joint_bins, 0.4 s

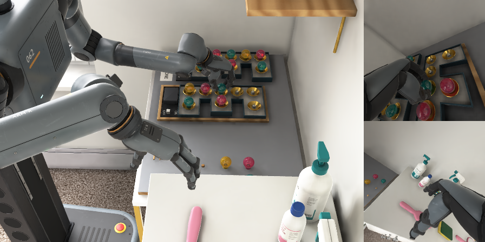R joints 71 111 -58 131 -93 61 -134, 449 -241 1162, -1 -1 -100, 100 1 -1, 96, tips 17 -13 122, 29 106 123, 6 107 125, -18 107 121. L joints -4 25 -10 104 -5 -71 53, 517 374 847, 0 1 -100, -81 -58 -1, 23, tips 16 -28 123, 25 -68 124, 6 -68 124, -13 -42 57. Torso joints 729. Camera 585 -766 1850, -13 68 -72, 99 15 -3

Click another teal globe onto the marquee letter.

128 126 128 127 127 130 129 255 128 128 128 128 128 128 128 128 128 128 128 128 129 127 127 121 127 134 129 24 128 128 128 128 128 128 128 128 128 128 128 128 128
